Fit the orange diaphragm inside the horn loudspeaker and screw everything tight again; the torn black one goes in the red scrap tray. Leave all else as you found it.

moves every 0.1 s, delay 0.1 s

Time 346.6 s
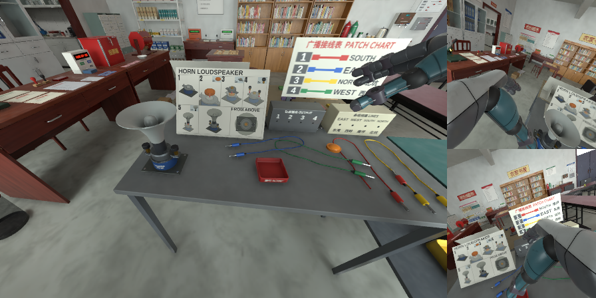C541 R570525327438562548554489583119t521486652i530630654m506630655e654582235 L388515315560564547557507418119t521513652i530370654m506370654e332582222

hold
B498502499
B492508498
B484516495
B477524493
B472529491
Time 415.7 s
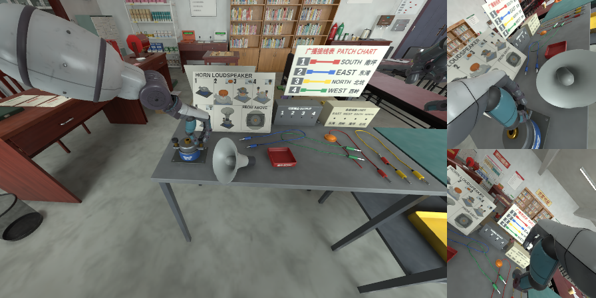C541 R615531335519591538503461592040t522517645i522599647m509554593e666553215 L476593374500600500429500429013t521459652i533426653m506425654e374483301

L502501499500473501500t509465485e490527508
L502501499501472500500e492529510
L502501499501467500500e497533515
L502501500500459500500e508539524
L502501500500452501500
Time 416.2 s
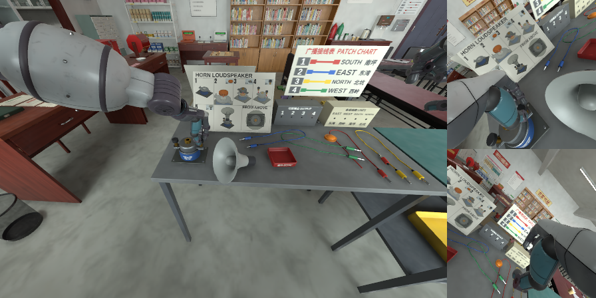C541 R615531335519591538503461592040t522517645i522599647m509554593e666553215 L477593374500600500474500404013t522459652i533426654m506425654e370497305

L501501500500448501500
L502501501500446501500i496523490
L501501501500446502500e553496531
L500501501499446502500e554497528
L500501501499446502500e551495523
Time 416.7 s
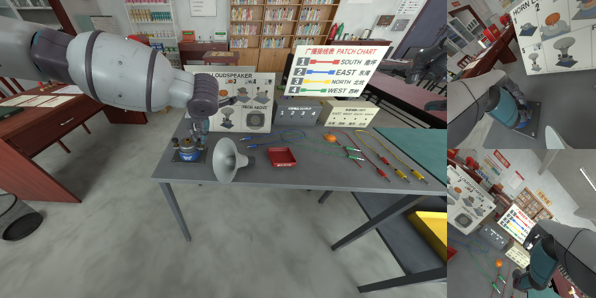C541 R615531335519591537503461592040t522517645i522599647m509554593e666553215 L477593375502600501563500422013t525459652i530424654m506427653e389502320

L499501501499446502500t502481494i500512496m500505498e545499519
L499501501499447502500t499500500i501500500m500499500e537505516
L499501501499458501500t499500500e527502510
L499501501499479501500t499500500i500499500m501498500
L500501500499506501500t500500499
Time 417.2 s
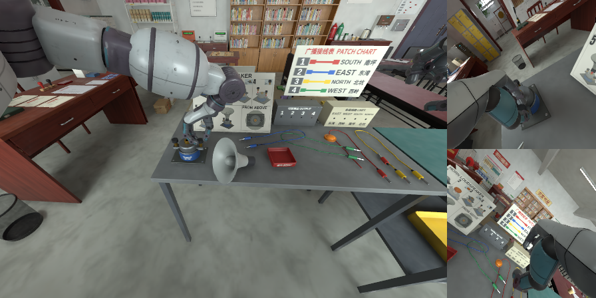C541 R615531335519591537503461592040t522517645i522599647m509554593e666553215 L476593375501600501600499504016t525461653i531423654m505426653e409501328

L500501500500533501500t501500499i499499500m500498500e487492493
L501500499500548500500t500504499i499495500m500495500
L501500498500553500500t498505500i499494500m500493500e466489483
L500500498500554499500t497504501i500495500m500493501e456502481
L501500498500554499500t497502501i500498500m500497501e442521479
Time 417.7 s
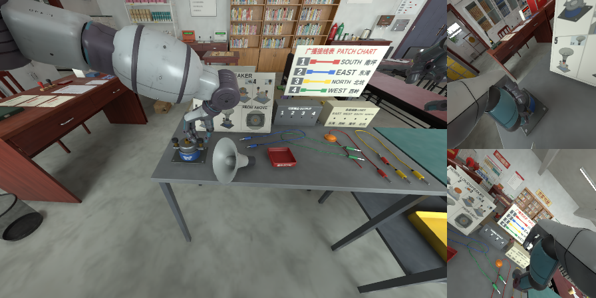C541 R615531335519591538503461592040t522517645i522599647m509554593e666553215 L477593375499600500587500450025t525465652i530418654m506421653e401498324

L500500498500554499500t498500501i500501501
L499500499501554498500e442517469
L499499498501552498500
L499499497500549498500e455513469
L499499498500545498500
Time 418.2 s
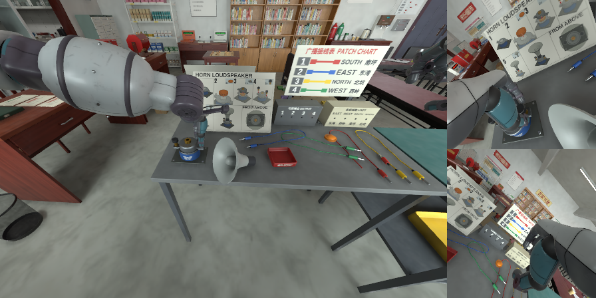C541 R615531335519591538503461592040t522517645i522599647m509554593e666553215 L477593374498600500506500400029t522467653i530417655m506417654e374506312

L499499500500539497500e473509478
L499500500500535497500
L499499500500533498500
L499500500499531499500e491505493
L499500501499529499500e493512497
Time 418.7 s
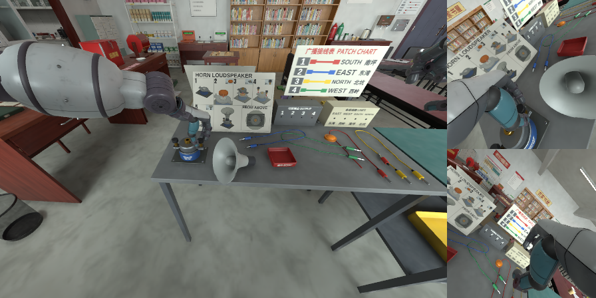C541 R615531335519591538503461592040t522517645i522599647m509554593e666553215 L477593373498600501438500421028t522467654i530418655m506417654e361510302

L500499501499529498500e494526501
L499500501499529498500e494536503
Re500503501 L498500501499531499500e498540506
Re500498499 L498500501499533499500
L499500501499534499500
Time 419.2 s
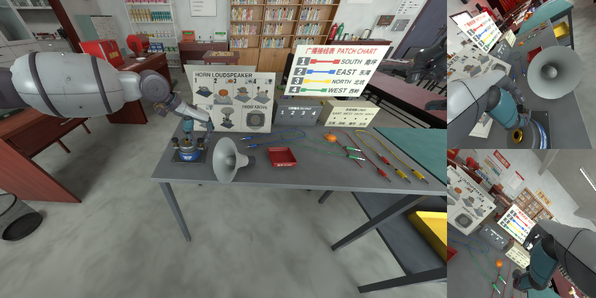C541 R615531335519591538503461592040t522517645i522599647m509554593e666553215 L476592373499600501406499466028t522467654i530418655m506417654e359523303

L500500501499537500500
L500500501499542500500
L500500501499546500500e533511529
L500500502499550501500
L500500502499553501500e546503533
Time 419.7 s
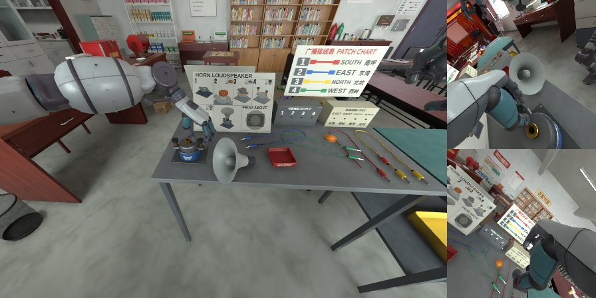C541 R615531335519591537503461592040t522517645i522599647m509554593e666553215 L476593374500600501407500537028t522466653i530418655m506417654e369533313

L500500502499554501500e549499532
L501500502499554502500e552491530
L501500502499554502500e549490525
L502499501500554502500e544486520
L502500501500554502500e542468515
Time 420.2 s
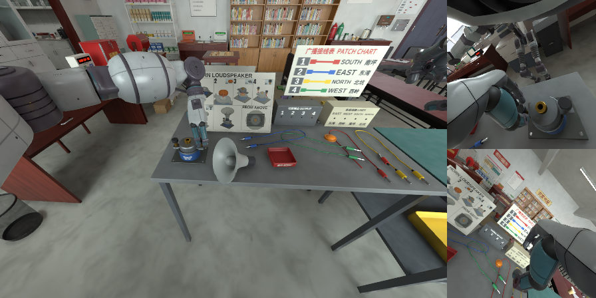C541 R615531335519591537503461592040t522517645i522599647m509554593e666553215 L475593374502600501480499598028t522466653i530418655m506417654e393531328

Re500499499 L502499501500554503500t499496499i500505499m500503500e540451510
L501497501500554502500t499494499i500507499m500507500e534453505
L500498500500542502500t500495500m500505500
L500498500500521502500t500501500i501500500m500505500
L499500501t500501500i500501500m500499500
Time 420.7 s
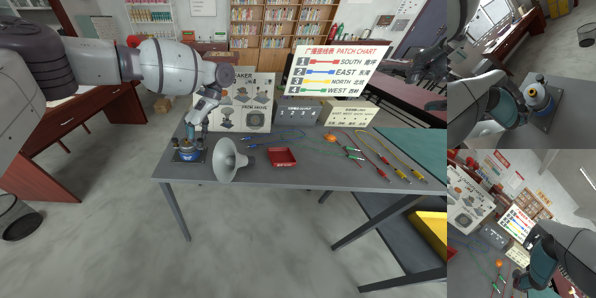C541 R615531335519591537503461592040t522517645i522599647m509554593e665553215 L476593375501600500567499574020t521463653i529422655m506423654e409514332

Lt501485495i500509497m500504498
Lt503471490i499518493m500508496
L500500499501488500500t502478494i500513496m500506498e498498499
L499499498501467500500t502480494m501506498
L499499498500451500500t502477492i499514495m501507497e484508496
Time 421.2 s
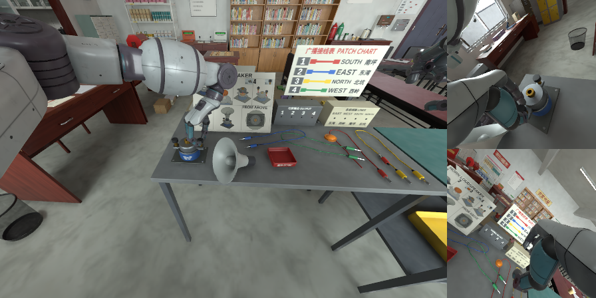C541 R615531335519591537503461592040t522517645i522599647m509554593e666553215 L476593375500600501566500575015t521461652i530425654m505425653e409514332

L499500498499446499500t503473490i499517494m501508497e477506493
L499500498500446499500t503469488i499519492m500509496
L499499498500446499500t504465485i499521491m500510495e461506485
L499500498500446499500t504464484i499522490m501511495e456503480
L500499498500446498500i499522491e454498476
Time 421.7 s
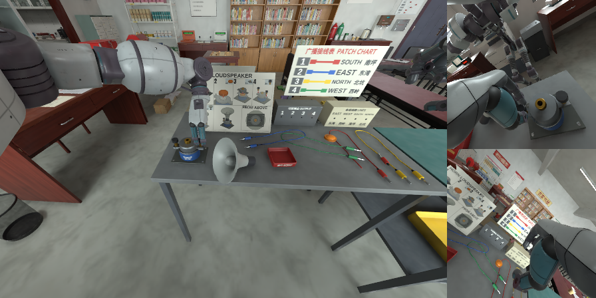C541 R615531335519591538503461592040t522517645i522599647m509554593e666553214 L476593374499600501477499597014t521461652i530426654m505425653e396517328

L500499498500446498500t505464485
L501499498501446498500e452494468
L501499498501447498500e456488466
L501500498501450498500e464484468
L501500498501454498500
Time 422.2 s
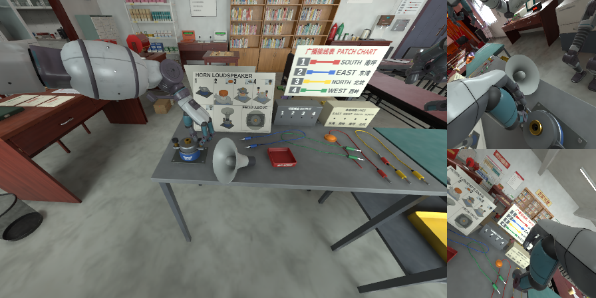C541 R615531335519591538503461592040t522517645i522599647m509554593e666553214 L476593374498600500406498534014t521460652i531426654m506424653e374513314

L501499498501461498500e483476477
L501499499501467499500
L501500499501469499500e504460486
L501500499501473499500
L501500499501478500500
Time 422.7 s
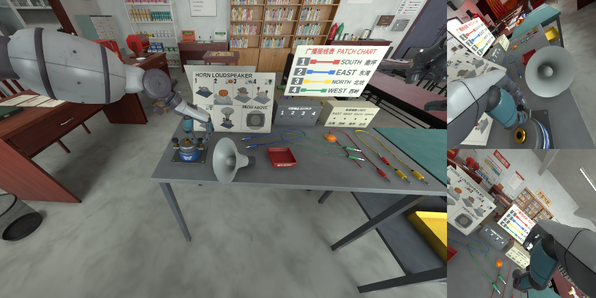C541 R615531335519591538503461592040t522517645i522599647m509554593e666553215 L476593374499600500407500464014t520460652i531427653m506424654e367498303

L500500499500481500500t508464485m500513495e519462495
L500500499500481500500e511477496
L500500499500481500500e506489498
L500500498500481501500e502497500
L501500499500478501500e496509502
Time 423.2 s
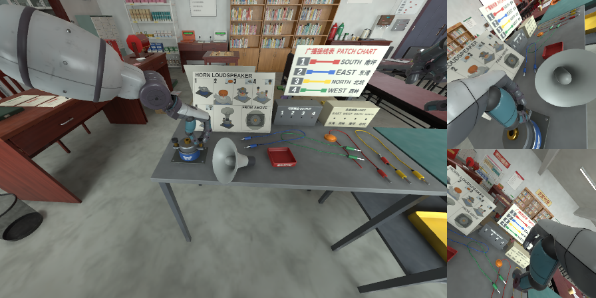C541 R615531335519591538503461592040t522517645i522599647m509554593e666553215 L477593374501600500426500432014t520459652i531426654m505424654e373484301

L501500499501474501500e490522505
L500500499501473501500e490529508
L500500500501471500500e494533512
L501500500500463500500e501537519
L500500500500454501500e517525526
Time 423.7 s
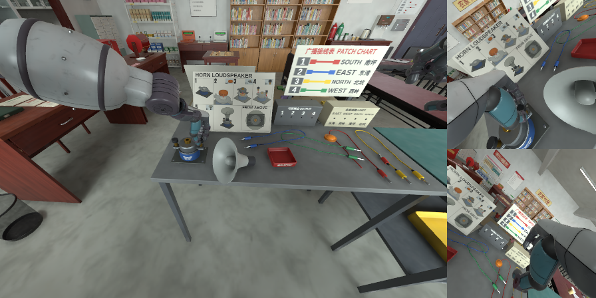C541 R615531335519591537503461592040t522517645i522599647m509554593e666553215 L477593374500600500465500406014t520459652i531426654m505424654e370495304

L500500500500449501500t508465485m501514494
L500500500500447501500e547494531
L500500501500446502500
L499500501500446502500e554495529
L499500500500446502500
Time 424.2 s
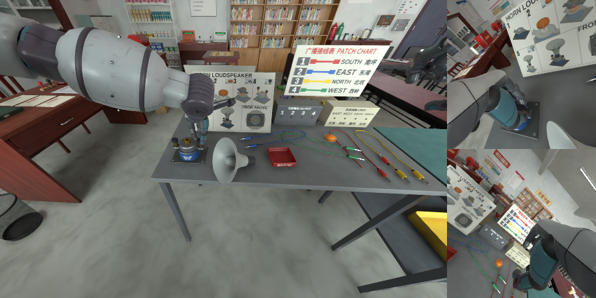C541 R615531335519591537503461592040t522517645i522599647m509554593e666553215 L477592375502600501554500416014t522460652i531426654m506425654e387500318

L499500500499446502500t505472490i498519493m501509496e547499521
L499500500499446502500t501489497i499507498m500503499e542500517
L499500500499449502500t499500500i501500500m500499500e534505514
L499500500499467501500t499500500i500499500
L499500500499490501500m500499500
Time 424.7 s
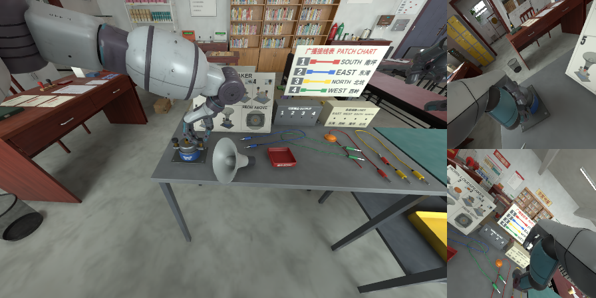C541 R615531335519591537503461592040t522517645i522599647m509554593e666553215 L477592375500600501600500498016t523461653i531425654m505425654e409501328

L500500499499518500500t500500499i500499500m500499500
L501500499500540500500t500501499i500498500m500497500e482489490
L501500498500551500500t500504500i500495500m500494500
L501499498500555500500t499505500i499494500
L500500498500555500500t499503501e448509480
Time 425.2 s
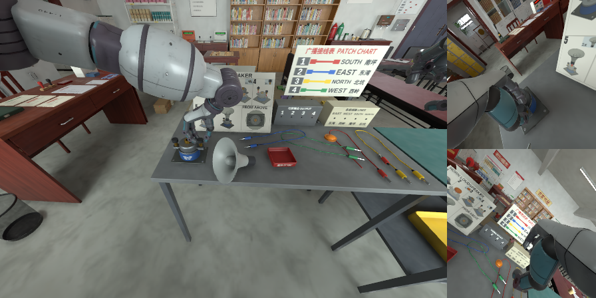C541 R615531335519591538503461592040t522517645i522599647m509554593e666553215 L477592375500600500593500462022t523464652i532421654m506421654e404498326

L500499498501554499500i499499500
L499500498501554499500e443511471
L500499498500554499500
L500499498500551498500e450513468
L499499498500548498500
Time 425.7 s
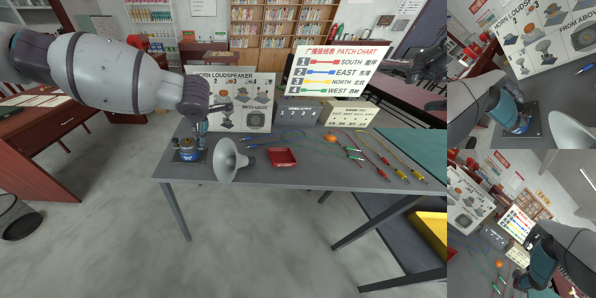C541 R615531335519591538503461592040t522517645i522599647m509554593e666553214 L477593374498600500518500402029t522467653i530418654m505417654e378503314

L499499499501544498500e466511474
L499499500500538498500
L499499500500534498500
L499499500500532498500e488506490
L499500500500531498500
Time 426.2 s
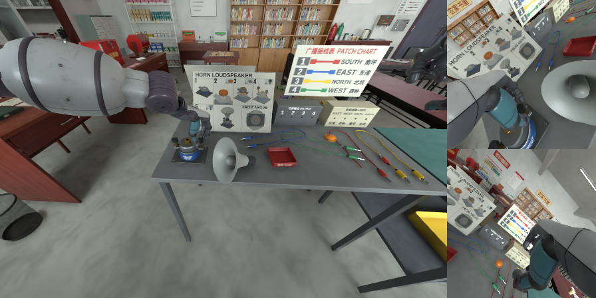C541 R615531335519591538503461592040t522517645i522599647m509554593e666553215 L477592373498600500445499416029t522467653i530418654m505417654e363508303

L499499501500529498500e493516498
L499499501500528499500e492530501
L499500501500530499500e495540505
L498501501499532499500e499540508
Re500500500 L498500501499533500500
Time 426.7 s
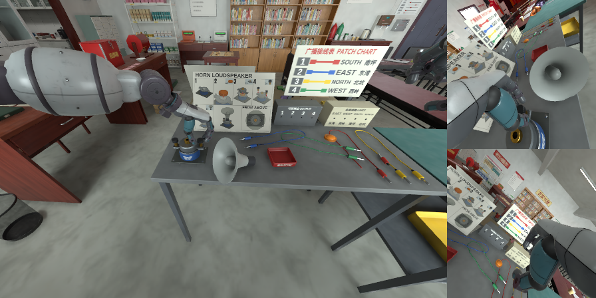C541 R615531335519591538503461592040t522517645i522599647m509554593e666553215 L477592373499600501410500457028t522467653i530418654m505417654e359519303

L499499501500535500500
L500499501500539500500
L499501501499543500500
L499500502499548500500e535510530
L499501502499552501500
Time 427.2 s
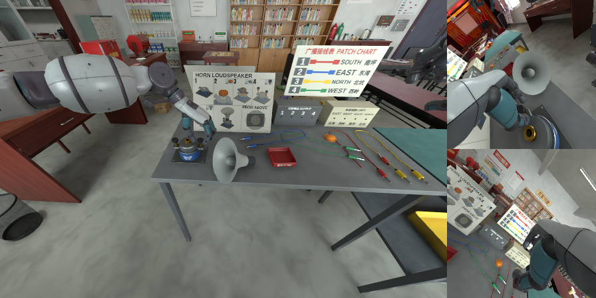C541 R615531335519591538503461592040t522517645i522599647m509554593e666553215 L476592373500600502403499524028t522467653i530418654m505417654e366530311

L500500502499554501500e547503533
L501500502499554502500e551496532
L501499502499554502500e552490529
L501499502500554502500
L501500502500554502500e545480519
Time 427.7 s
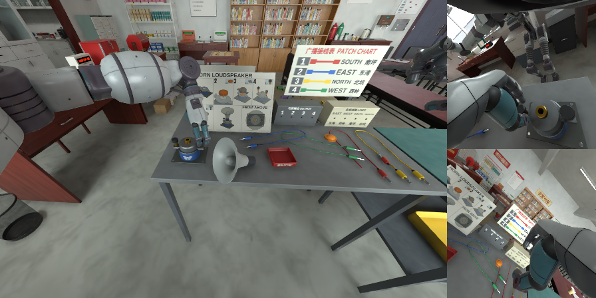C541 R615531335519591537503461592040t522517645i522599647m509554593e666553215 L475593374501600501466500594028t522467653i530418654m505417654e390531326

L501500502500554502500t500498500e542463514
L502498502501554502500t500495500i500504500m500504500e538453508
L501499500501553502500t500494500i500507500m500507500e528464504
L501497500500537502500t500495500i500504500
L499500500500515502500t500498500m500504500
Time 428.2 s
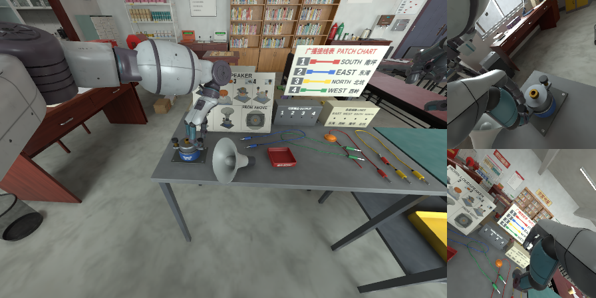C541 R615531335519591538503461592040t522517645i522599647m509554593e666553215 L476593375501600501560499580021t522463653i530421655m505421654e408515332

Lt499495498i499502499m501500500
Lt501480494i499512496m501504498
Lt504466487i499521492m501509496
L499500499500483500500t505460483i499525490m500512495
L499499499500461500500m500512495e490507498
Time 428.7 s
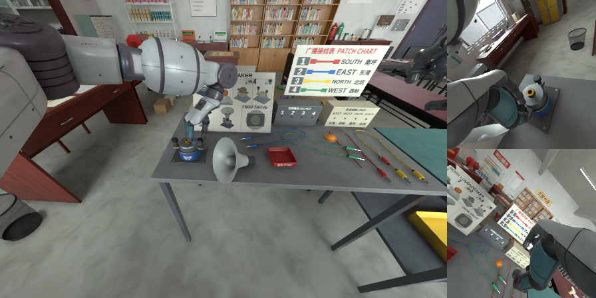C541 R615531335519591537503461592040t522517645i522599647m509554593e666553215 L476592375500600500570500572016t522461653i530424654m506424654e410514332

L499499498500449500500
L499499498500446499500i501525490e473505491
L499500498500446499500
L499500497500446499500e460502483
L499499497500446499500
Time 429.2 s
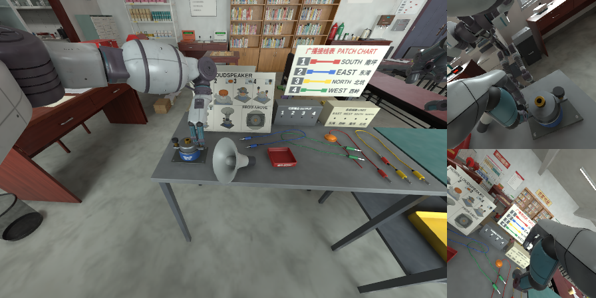C541 R615531335519591538503461592040t522517645i522599647m509554593e666553215 L476593375498600501490499600014t522460653i531425654m505426653e399518329

L500499497500446498500i498522491e453499475
L500499498501447498500t506463484i498521491
L500499497501447498500e454492468
L501499498501448498500t506465486i499520492m501510496
L501500498501451498500e465484468
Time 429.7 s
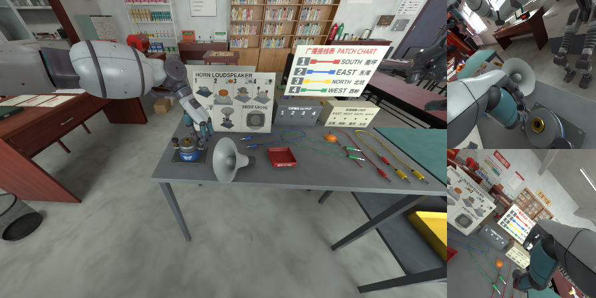C541 R615531335519591538503461592040t522517645i522599647m509554593e666553215 L476592374498600500411498546014t521460653i531426654m505425653e376515316

L501500498501457498500
L501499498501463499500t506466486i498519492e485474478
L501499498501467499500t506467487e496465483
L501500498501470500500i498518493
L501500498501474500500
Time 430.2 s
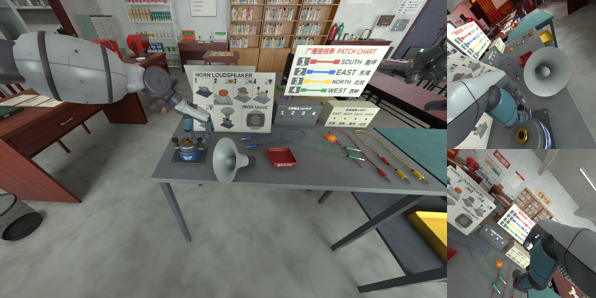C541 R615531335519591538503461592040t522517645i522599647m509554593e666553215 L476592374499600499404499471014t521460653i531426654m505425654e366503304

L501500498501477500500
L500500498501479500500e518464495
L501500498501479501500t507468488e512476496
L500500499501479501500e506490499
L500501499500477501500e498506502
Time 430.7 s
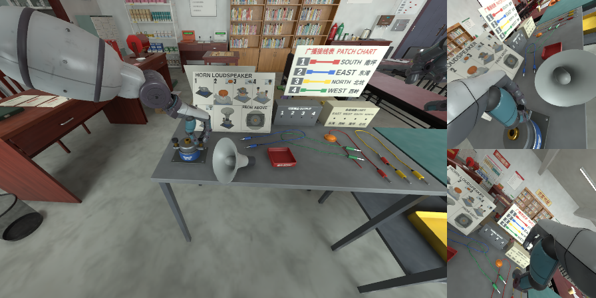C541 R615531335519591538503461592040t522517645i522599647m509554593e666553215 L477592374500600500426500433014t521459653i531426654m505425654e373485301

L501501499500474501500t506470488e491520505
L500501499501473501500e490529508
L501500500501471501500m501510496e494531512
L501500500501463501500e503536520
L500500500501455501500e517526526
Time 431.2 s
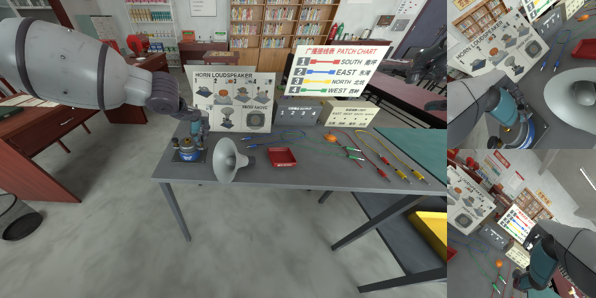C541 R615531335519591537503461592040t522517645i522599647m509554593e666553215 L477592374500600500466500406014t523459653i531425654m505425654e370495304

L500500501501450501500
L501500501500448501500e550493532
L501500500500447502500
L500499501500446502500e554495529
L500499501499446502500e553498526
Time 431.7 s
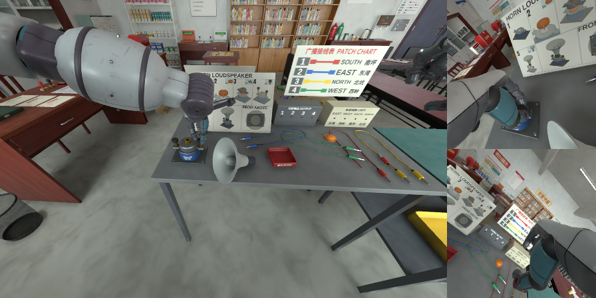C541 R615531335519591537503461592040t522517645i522599647m509554593e666553215 L477592375502600500553499415014t524459653i531425654m505425654e386500318

L500498501499447502500e549497521
L500497501499447502500e543499517
L499496501499449502500
L499497500499466502500
L499499500499487502500
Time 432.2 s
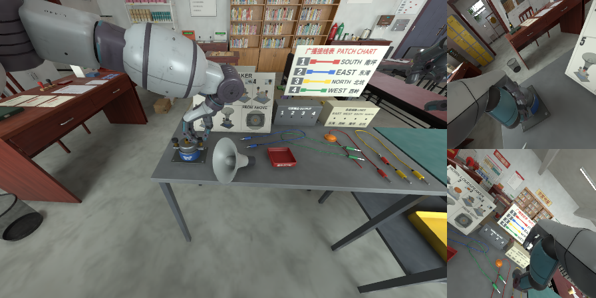C541 R615531335519591537503461592040t522517645i522599647m509554593e666553215 L477591375501600501600499498013t524459653i531425654m505425654e408500328

L500500500t503470488i498520492
hold
L500500500
L500496500500502500500
L500492500500506500500
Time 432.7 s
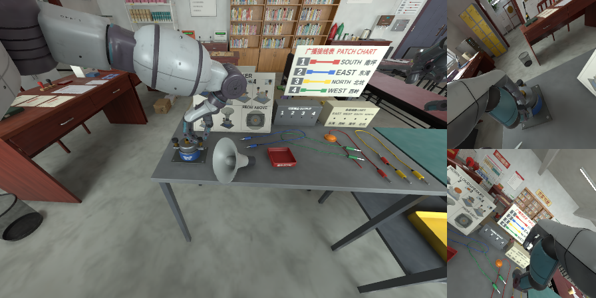C541 R615531335519591538503461592040t522517645i522599647m509554593e666553215 L477591375499600501600500509014t524459653i530425654m505425654e410501329

L500490500500517500500e493487493
L500492501500529500500e487487491
L499494507500536500500e480490489
L497498515500540500500e475494488
L496501523500545499500
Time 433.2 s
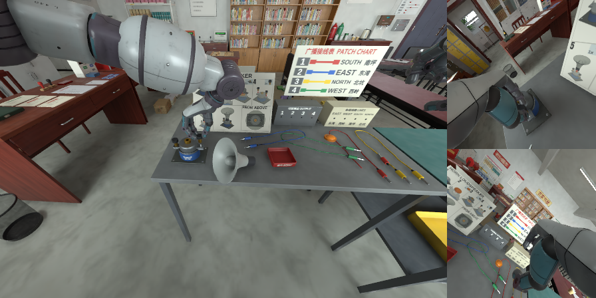C541 R615531335519591538503461592040t522517645i522599647m509554593e666553215 L476587376499600500596501471014t524459653i530425654m505425654e405496325

L496502529500549499500t502470488i499521492m501510495e455518486
L495502531500552499500e450523483
L494503531500552498500e452521480
L495504528501550498500e457517479
L496507523501547498500e463518481
